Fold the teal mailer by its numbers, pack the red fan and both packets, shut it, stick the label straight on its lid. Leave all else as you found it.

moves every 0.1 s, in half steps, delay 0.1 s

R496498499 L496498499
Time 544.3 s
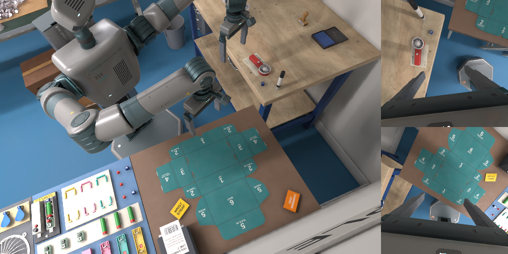C561 R493692357500600500430500429128e415637324 L528700448500600500430500429128e513651529

R496494499 L496494499
R496486499e504490503 L496484499e500486498
R498472500e504476503 L498470500e500472498
R498456502e506460503 L498454500e502456498
R496440501e506448503 L498440502e502446498
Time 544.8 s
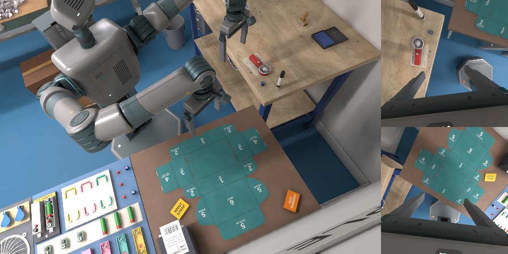C561 R493691356500600500430500429128e415635324 L528698448500600500430500429128e513650529

R496428501e505440505 L496428501e501438496
R496426499e503438505 L496428501e501436496
R496432499e503440505 L496432499e501436496
R496438499e503444505 L498438500e501440496
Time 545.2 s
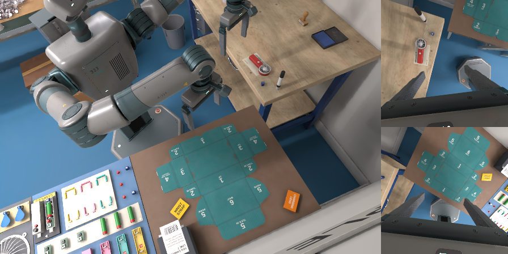C561 R493680357500600500430500429128e415626325 L528688448500600500430500429128e513640529

R498444500e504448503 L498444500e501444496
R498444500e506450503 L498444500e502446498
R498442502e506446503 L496440499e502442498
R496438501e504444503 L496436499e500440498
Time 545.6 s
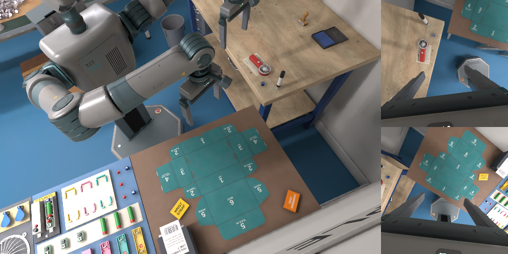C561 R493671356500600500430500429128e415616325 L528679448500600500430500429128e513631529

R496440501e504444503 L496438501e500442498
R496442499e504446503 L496442501e500442498
R496444499e504448503 L498444502e502444498
R496444499e504448503 L498444500e502444498
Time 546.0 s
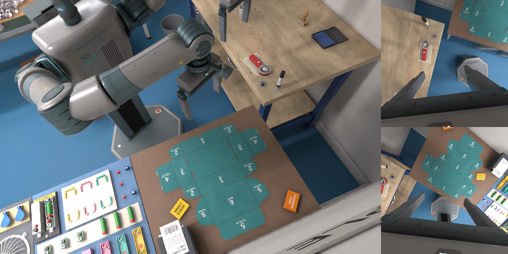C561 R493662357500600500430500429128e415607325 L528669448500600500430500429128e513622529

R496448499e504450501 L498446500e502446498
R496456499e504454499 L496456499e502450498
R496470499e504468499 L496470499e502464498
hold
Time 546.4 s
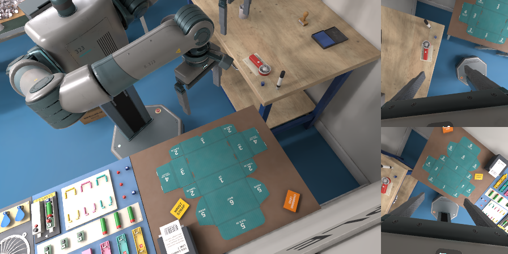C561 R493654357500600500430500429128e415598325 L528661448500600500430500429128e513613529

hold
hold
hold
B501503497
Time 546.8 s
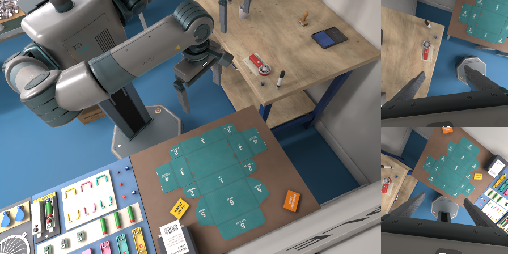C561 R493652356500600500430500429128e415596324 L528660448500600500430500429128e513611529

R496496501 B503510490
B507521478
B511533467
B514543457
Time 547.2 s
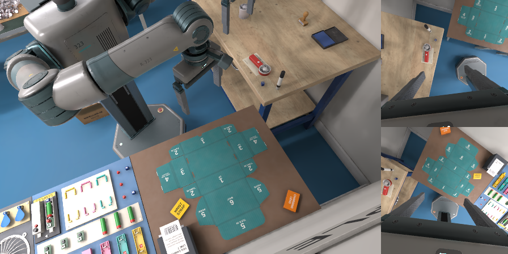C561 R494651354500600500427500432128e415596325 L532659444500600500427500432128e519611527

B517551449
B520556443
B521559440
B521559440
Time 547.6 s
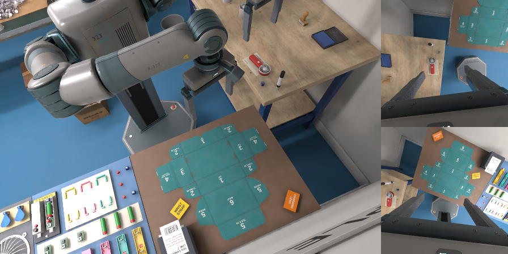C561 R501652347500600500417500443128e418596329 L552660429500600500417500444128e549611514

B520557442
B519552446
B516546452
B513538461
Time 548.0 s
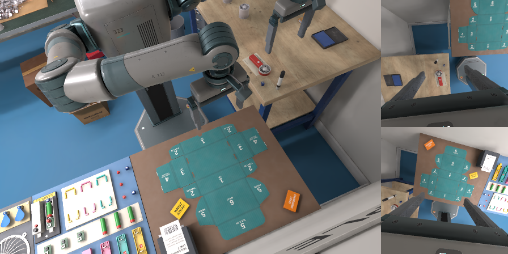C561 R506652336500600500409500458128e420596333 L570660410500600500409500458128e581610493

B509528472
B505516483
hold
hold
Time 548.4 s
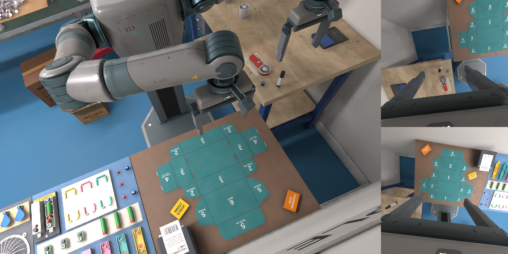C561 R507652332500600500407500464128e421596335 L576660400499600500406500465128e596610480

hold
hold
hold
hold
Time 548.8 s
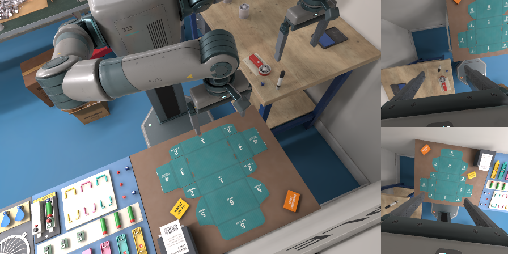C561 R506652332500600500407500464128e421596335 L575659400500600500406500465128e596611480

hold
hold
hold
hold
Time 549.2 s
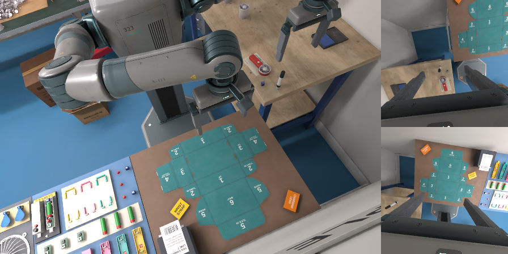C561 R506652332500600500407500464128e422596335 L576660400500600500407500465128e596611481

hold
hold
R488538476498502500483 L468530471495500503477
R476578448498506500467 L438562440493500505460
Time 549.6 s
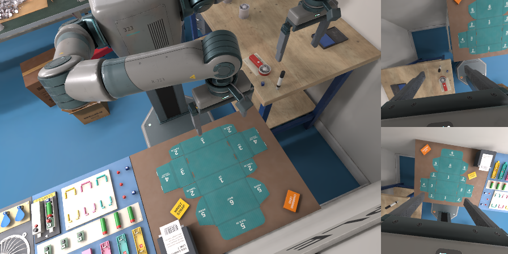C561 R506652332500600500407500464128e422596335 L576660400500600500406500465125e596611481

R467614424498508500500 L412590414491500509473
R463626413498510498483e470574461 L402598402491500509472e499478413
R465628412496510497500e471572463 L400602400488500510500e496482406
R464626416496510497484e473572467 L401602404486500510479e492486396
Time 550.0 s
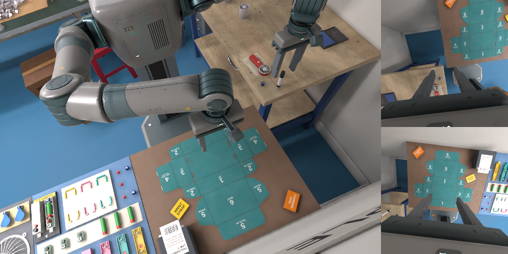C561 R502669320500600499405500469078e418605330 L563673387496600496407495465060e596608471

R466626418496508499500e478576470 L401602408486500510500e492496394
R464626418496508499483 L399602410484500510492e491510387
R464628416496508499500 L392604415480502509500e495538390
R465628414494510497484 L385604422474502508491
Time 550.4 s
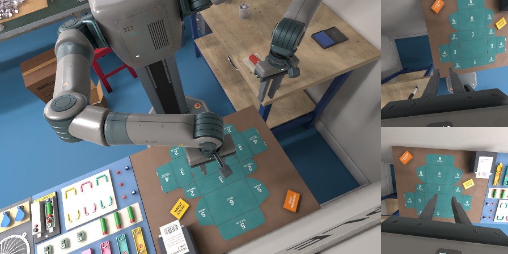C561 R497690307500600498404500473045e413616325 L548690372491599489407488465031e595606454

R465626414494510497500 L379606429472504508500
R466626416494510499483 L378604435471504508492
R466626416496508499500 L377604435469504507500
R466628416496508499488e510582498 L377604435469504507494
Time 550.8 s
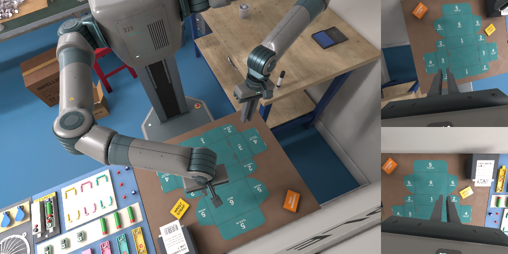C561 R492710292501600495402500478012e410629322 L530707360487596476407480469014e593613438

R467630422496508499500 L375604434469504507500
R472632433496508499500 L376604436469504507494e459606384
R480640457 L378606435471504508500
R488638476 L383608433471504508500
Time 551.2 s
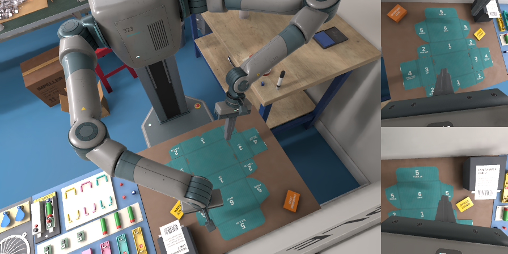C561 R487732280501600495402500483000e412643322 L511724350484591462407473474000e588626419

R493604493 L392614427473506506500
L406614427477506507500e442642430
R500518502 L436592446483504505500e452610454
R497502504498500498500 L464566470e471572477
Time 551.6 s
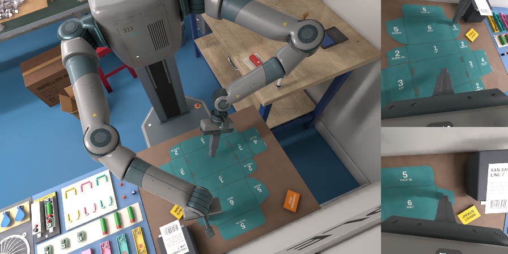C561 R486748278501600494401500483000e415655324 L495742339479585451408467481000e580648405

L485544490
L496532499
L495522509
L491516521
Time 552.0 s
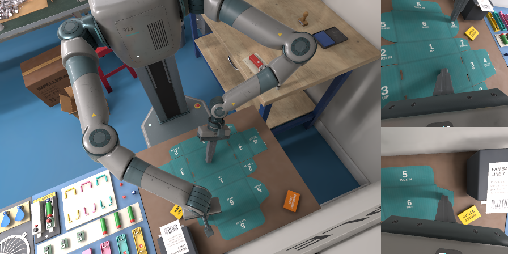C561 R486748278501600493401500483000e414655324 L492749336478583448408465483000e577658402

L484514536
L478514553
L471514568e499524508
L470516576e495524505
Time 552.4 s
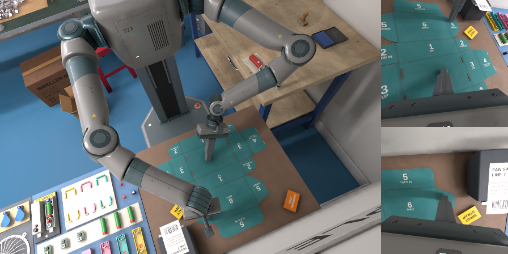C561 R486748278501600493401500483000e414655324 L491749339479581446408465483000e577661404

L471516572e499522506
R498498502 L476516563
L483516546
L487516532
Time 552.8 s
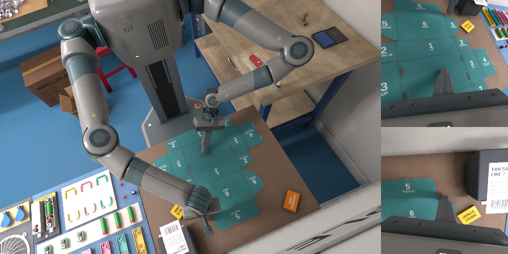C561 R486748278502600493401500483000e414655324 L487749348479581445408465483000e578664405

hold
hold
hold
hold
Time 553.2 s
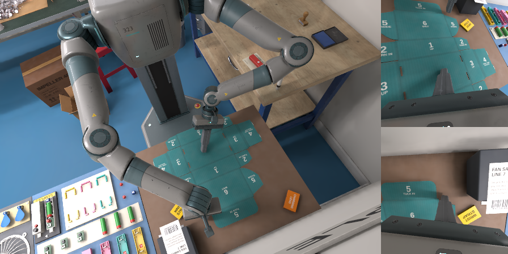C561 R486748278501600493401500483000e415655324 L487749349479581446408465483000e578665406

hold
hold
R495496503
R495494503
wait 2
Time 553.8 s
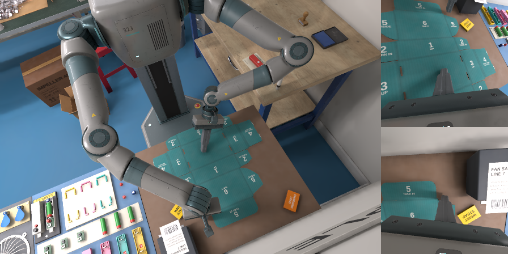C561 R486748278501600493401500483000e414655324 L487749349479581446408465483000e578665406

hold
R498498498500502500500 L494514511
R497502493 L497514510
R499512494 L497514506
R498522498498502502500 L497514504
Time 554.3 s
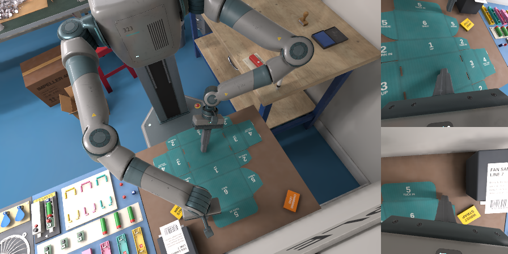C561 R486748278501600493401500484000e414655324 L487749349478581446408464483000e578665406

R498524502
R497522504
R497514508
R496506512
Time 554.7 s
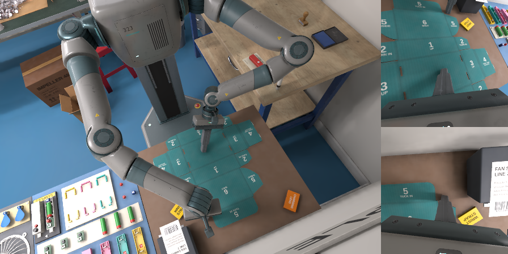C561 R486751277501600492401499485000e416657325 L487749349478582447408464483000e578664406

R498504516
R497504518
hold
R498504512502500498500
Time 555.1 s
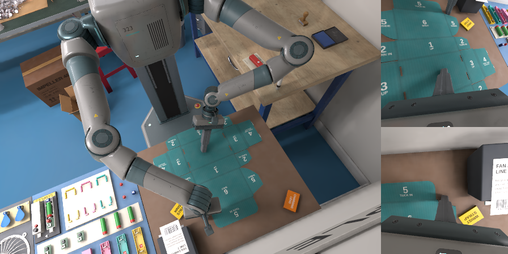C561 R486751279501600492401499485000e415657324 L487749349478582447408464483000e578664406

R497502510504500488500e475502492
R497498508506500477500e446504484
R497496508510498463500e420510478
R497494508513500457500e406522481
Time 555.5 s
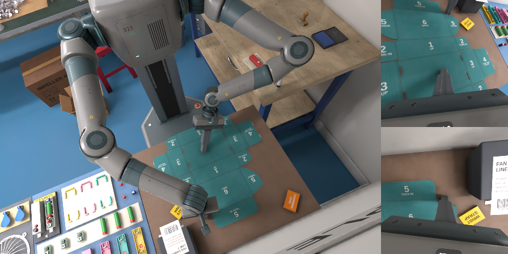C561 R486751279508599493401507485000e411657323 L487749349478582447408464483000e578664406

R497492510515510456500
R497492510516520460500
R497494510519528470500
R497494510523530481500
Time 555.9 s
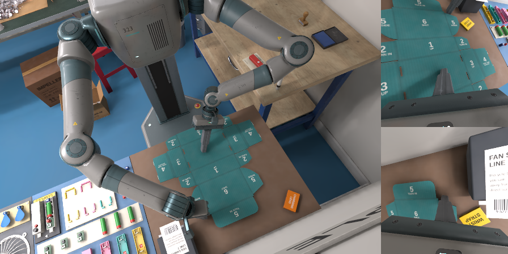C561 R486751279530595498405530492000e395660320 L487749349478582447408464483000e578664406

R498490510533520495500
R502480514542506502500
R503462521540490506500
R504446527529480507500
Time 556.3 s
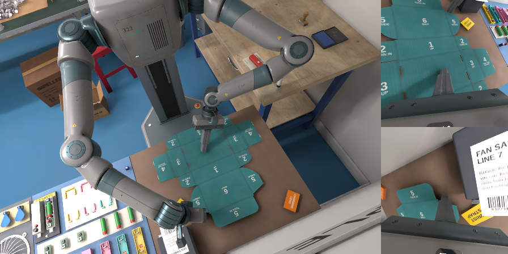C561 R485749279534593511406533508000e394663321 L487749349478582447408465483000e578664406

R502430537521476507500
R499424546517478511500 L498514502
R493422558518484515500e537454498
R486426565519488521500
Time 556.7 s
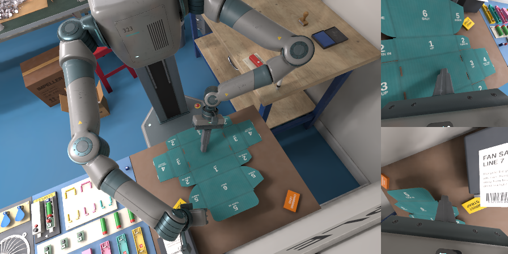C561 R485738283528593525404529501000e402660321 L487749350478582448408465483000e578664406

R477440573521486532500
R470456578522484540500
R469480582524478540500
R474504587525476536500
